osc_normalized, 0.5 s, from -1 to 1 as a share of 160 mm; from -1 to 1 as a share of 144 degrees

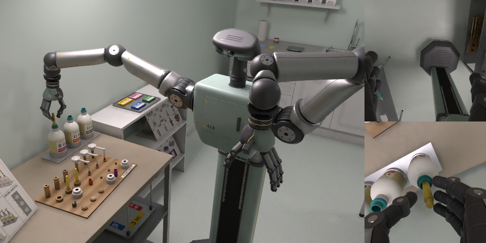R 307 -833 230, 9 -1 -100, 98 -19 9, 23, tips 0 -21 145, 23 19 146, 0 20 146, -23 19 146. L 424 233 421, 0 0 -100, 0 -100 0, 126, tips 0 76 145, 23 -74 147, 0 -74 147, -23 -74 147. Base. Camera 1174 481 940, -75 -49 -44, -56 82 5

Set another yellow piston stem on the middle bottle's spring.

[0.043, 0.074, 0.241, 0.000, 0.014, 0.000, 0.62, 0.000, 0.000, 0.000, 0.000, 0.006, 0.003, 0.000, 0.000, 0.000, 0.000, 0.006, 0.003, 0.000, 0.000, 0.000, 0.000, 0.000, 0.000, -1.00, 0.000, 0.000, 0.000, 0.000, 0.000, 0.000, 0.000, 0.000, 0.000, 0.000, 0.000, 0.000, 0.000, 0.000, 0.000]
